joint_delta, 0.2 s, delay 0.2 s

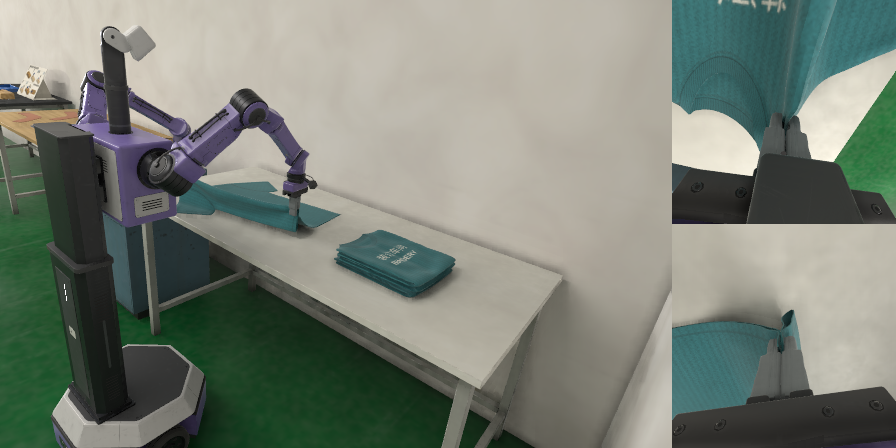R joints 140 20 10 95 -13 -59 -68, 536 -288 102, 0 0 -100, -99 -15 0, 4. L joints 152 49 14 115 -44 -69 -30, 449 322 102, 0 0 -100, -99 -14 0, 6. Torso joints 696. Base. Camera -569 -1343 696, 73 56 -38, 64 -77 9

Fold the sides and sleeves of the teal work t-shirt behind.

R494499500501496508499496 L492502501501490508502501 T515 B500500500
